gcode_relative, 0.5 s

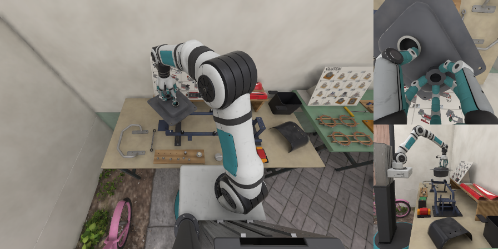R 575 304 357, 0 0 -100, 76 65 0, 62, tips 0 -66 146, 23 -8 146, 14 21 146, -15 21 146, -24 -8 146. Base. Head 0 57. Camera 14 189 906, 54 0 -84, 0 -100 0

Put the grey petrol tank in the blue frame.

G91 G1 X0.1 Y-0.8 Z0.1 A0.0 B0.0 C0.0 S47.5
M100 (middle) 1.1 -1.1 -0.1
M100 (ring) -0.1 -0.2 0.9
M100 (base) -35.1 -98.8 0.2
